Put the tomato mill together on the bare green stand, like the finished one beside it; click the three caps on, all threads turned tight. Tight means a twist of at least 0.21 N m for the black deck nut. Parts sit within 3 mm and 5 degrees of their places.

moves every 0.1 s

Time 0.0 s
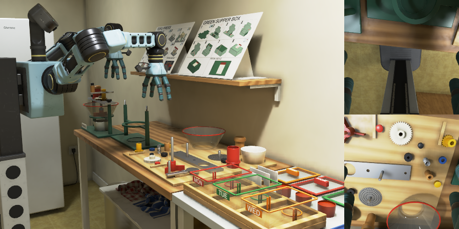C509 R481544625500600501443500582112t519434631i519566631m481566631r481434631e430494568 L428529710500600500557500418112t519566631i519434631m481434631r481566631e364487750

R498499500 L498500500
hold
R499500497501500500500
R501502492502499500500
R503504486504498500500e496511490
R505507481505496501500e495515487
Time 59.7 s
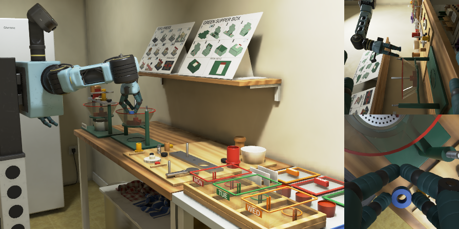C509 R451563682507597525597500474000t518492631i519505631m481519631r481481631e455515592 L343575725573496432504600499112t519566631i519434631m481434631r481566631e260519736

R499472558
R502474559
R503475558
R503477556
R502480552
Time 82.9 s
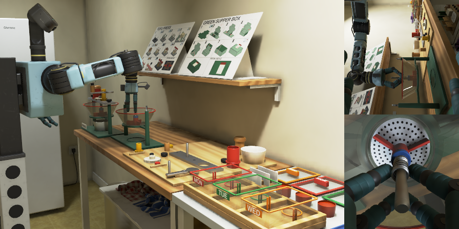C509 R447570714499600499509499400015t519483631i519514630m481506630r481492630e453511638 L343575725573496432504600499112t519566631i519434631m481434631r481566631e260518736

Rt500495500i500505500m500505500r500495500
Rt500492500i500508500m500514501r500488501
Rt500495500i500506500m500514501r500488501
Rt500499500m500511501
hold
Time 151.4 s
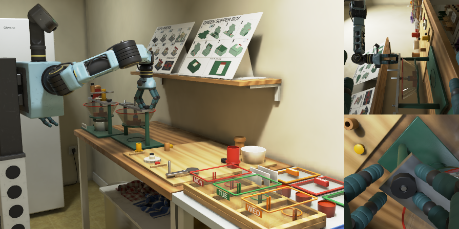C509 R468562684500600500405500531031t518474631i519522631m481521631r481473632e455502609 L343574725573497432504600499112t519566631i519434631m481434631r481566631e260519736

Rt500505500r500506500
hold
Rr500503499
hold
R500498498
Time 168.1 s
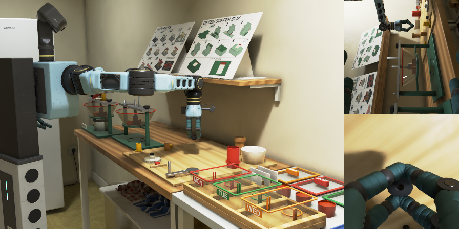C509 R518586639501600500495500400000t521498629i519505632m481501628r481495631e470527580 L339575712588497452504600500112t519566631i519434631m481434631r481566631e256519703

R465476552501457501500e512487521 Le500500499
R466476553501457501500e513485525
R467476552500457501500e513483528
R467475552500457501500i500476486e513481533
R468475552500458501500
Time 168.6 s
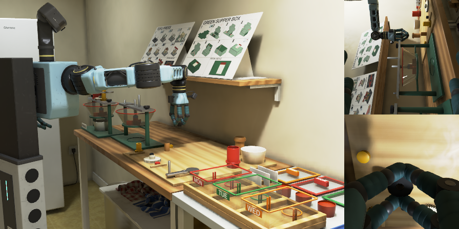C509 R504576662501600500556499417000t521498629i519505632m481501628r481494631e476520591 L339575712588497452504600500112t519566631i519434631m481434631r481566631e256519702

R468475552500458501500
R468475552500458501500
R468476552501458501500
R468476552501458501500t498510495i500475485
R467477552501458501500
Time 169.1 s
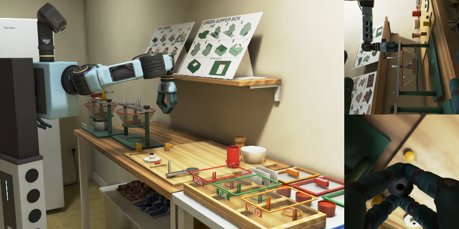C509 R490566685500600500594500467000t521499628i519506632m481501629r481494631e479512609 L339575712588497452504600500112t519566631i519434631m481434631r481566631e256519702

R466477551501458500500e498483548
R465479551501458500500e494483549
R463480550501458500500
R462482549501458500500
R460484548501458500500
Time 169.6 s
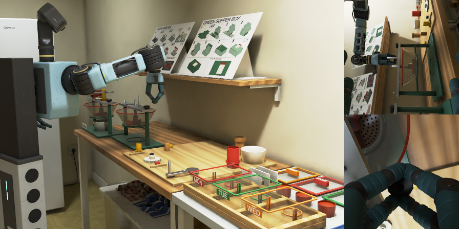C509 R475557707500600500596500529000t521499629i519506632m481501629r481494631e477506631 L339575712588496452504600500112t519566631i519434631m481434631r481566631e256519702

R458487547500459500500
R455490546500459501500
R453492544501459501500
R452495542501459501500
R452496541501460500500
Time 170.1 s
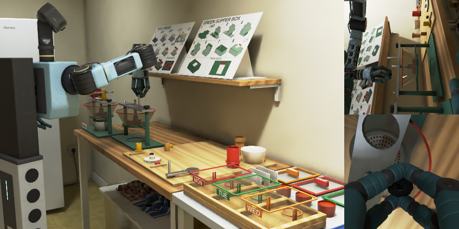C509 R455552728500600499561501579000t521499629i519506632m481501629r481494631e468505652 L339575712588496452504600500112t519566631i519434631m481434631r481566631e256519702

R451498540501461500500e465499544
R454498537501463500500
R460500531501468500500
R472505521501477500500
R484510512501487500500
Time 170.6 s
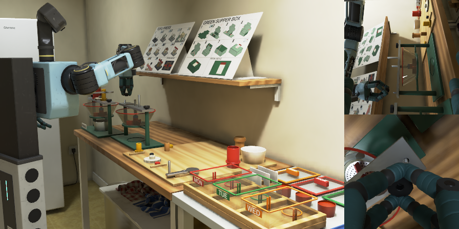C509 R436553743500600499513501599000t521499629i519506632m481501629r481493631e453506668 L339575712588496452504600500112t519566631i519434631m481434631r481566631e256519702

R494510504
hold
hold
hold
hold
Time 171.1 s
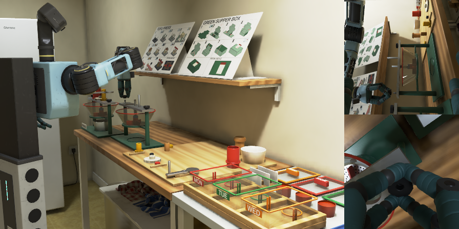C509 R435555744500600500509500600000t521499629i519506632m481501629r481493631e452507670 L339575712588496452504600500112t519566631i519434631m481434631r481566631e256519702

hold
hold
R501499497
hold
hold
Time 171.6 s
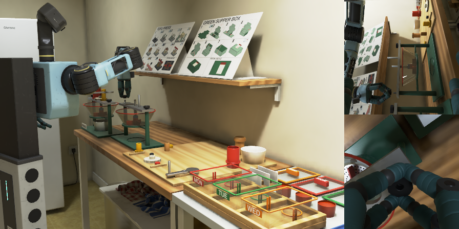C509 R435555744500600500509500600000t521499629i519506632m481501629r481493631e452507670 L339575712588496452504600500112t519566631i519434631m481434631r481566631e256519702

hold
hold
R500503499500500501500
R500505499499499501500
R500506499
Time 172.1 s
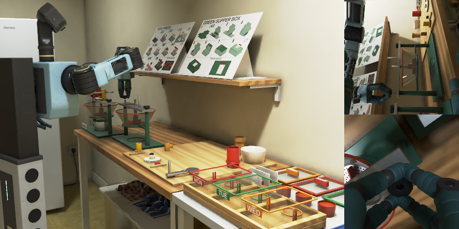C509 R435556744499600500509500600000t521499629i519506632m481501629r481493631e452508670 L339575712588496452504600500112t519566631i519434631m481434631r481566631e256519702

R500505499
R501503499
hold
hold
R499500499
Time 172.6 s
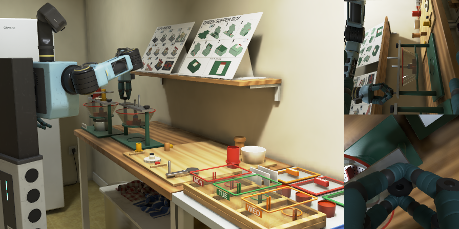C509 R435557744499600499508501600000t521499629i519506632m481501629r481493631e452509670 L339575712588496452504600500112t519566631i519434631m481434631r481566631e256519702

R498501499
R498501498
R499501497
R500501497
hold
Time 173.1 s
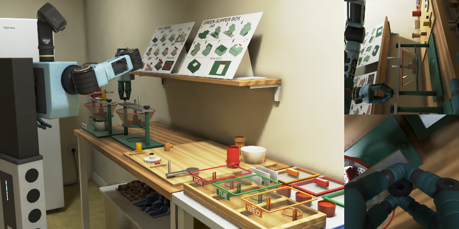C509 R435558744499600499508501600000t521499629i519505632m481501629r481493631e452509670 L339575712588496452504600500112t519566631i519434631m481434631r481566631e256519702

R500501499
hold
hold
R500500498
hold
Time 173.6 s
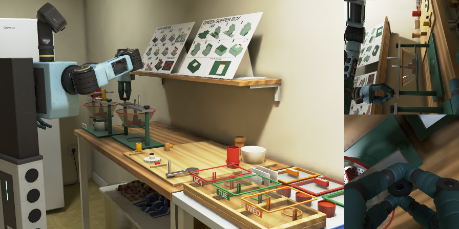C509 R435559744499600499508501600000t521499629i519505632m481501629r481493631e452509670 L339575712588496452504600500112t519566631i519434631m481434631r481566631e256519702

hold
R500501498t498513493i500471481m500480487r500527483
R500503498t498522484i500460466m500468473r500539468
R500504498t498526480i500456458m500464466r500542461
R500504499500504500500
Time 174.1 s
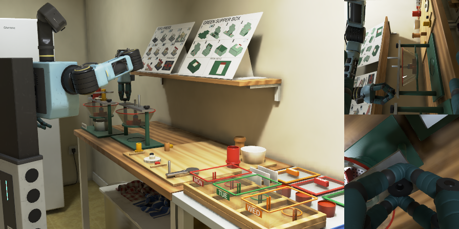C509 R435560744499600499508501600000t521500628i519506632m481500628r481493631e453509670 L339575712588496452504600500112t519566631i519434631m481434631r481566631e256519702

R500503499500523500500t497524482r500543460
R500501498500544500500i500455457
R500499498501560500500
R500500497501566500500
R500500497501568500500m500466468
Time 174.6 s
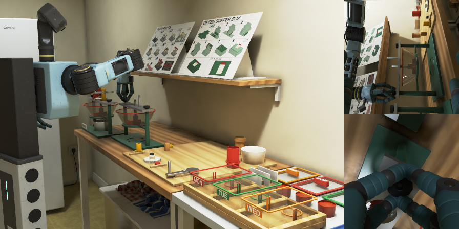C509 R435560744499600500564501577000t521500627i519507633m481499627r481493632e453509669 L339575712588496452504600500112t519566631i519434631m481434631r481566631e256519702

R500500498500568500500i500454456e500493496
R500499498500568500500
R499499498500568500500
R499500498500568500500
R499500498500568500500
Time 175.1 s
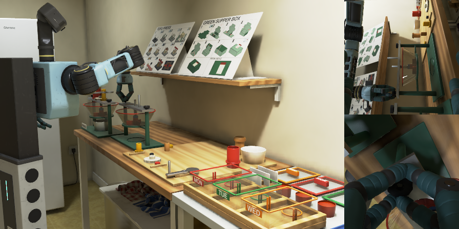C509 R435560744499600501599501486000t521500627i519507633m481499627r481492632e453506668 L339575712588496452504600500112t519566631i519434631m481434631r481566631e256519702

R499500498500568500500e497490498
R499500498500568499500
R499499498500568499500
R499499499500568500500
R499499499501568500500
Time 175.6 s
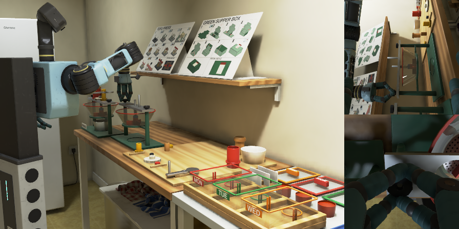C509 R435560743500600501540501408000t521500627i519507633m481499627r481492632e452502668 L339575712588496452504600500112t519566631i519434631m481434631r481566631e256519703

R499500499500568500500
R499499499500568500500
R500499500500568500500e490491502
R500499500500568500500
R500499500500568500500
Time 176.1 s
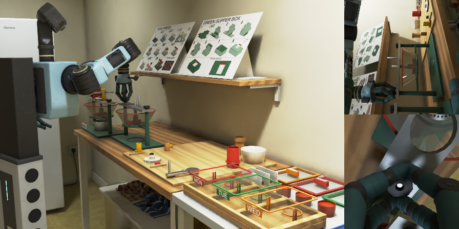C509 R434560744501600501443501418000t521500627i519507633m481499627r481492632e449498668 L339575712588496452504600500112t519566631i519434631m481434631r481566631e256519702

R501499499500568500500
R501499499500568500500
R501499499500568500500
R501499498500568500500e490491501
R502499498501568500500
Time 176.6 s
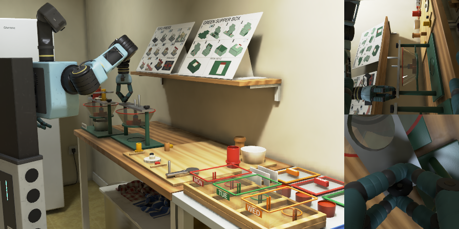C509 R434560744501600500400501505000t521500627i519507633m481499627r481492632e445495669 L339575712588496452504600500112t519566631i519434631m481434631r481566631e256519702

R502499498501568500500
R501499497501568500500
R501499497500564500500t498523483i500454457m500467469r500544460
R501499497500546500500t499515490i500464471m500476481r500535473
Rt499496499i500489490m500499497r500512491
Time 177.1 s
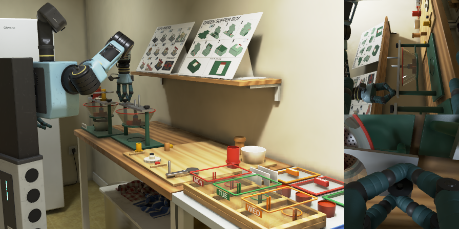C509 R435560744500600500446500584000t521500627i519507633m481499627r481492632e442492669 L339575712588496452504600500112t519566631i519434631m481434631r481566631e256519702

R500499496t498483503i500509497m500518503r500492498
Rt498481504i500513499m500520504r500488500
Rt498480505i500515501m500521504r500486501
Rm500516503r500491501
Rt499497500i500503500m500506501r500497500
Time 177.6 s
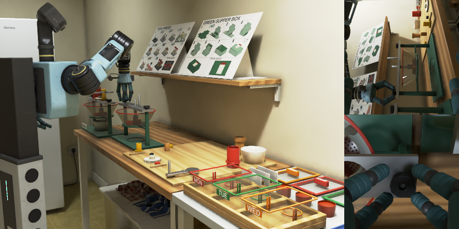C509 R435560744500600500451500587025t519479631i519520631m481521631r481481631e441491668 L339575712588496452504600500112t519566631i519434631m481434631r481566631e256519702

Rt500502500m500499500
Ri500498500
Rm500497500
Rt500501500
hold
hold
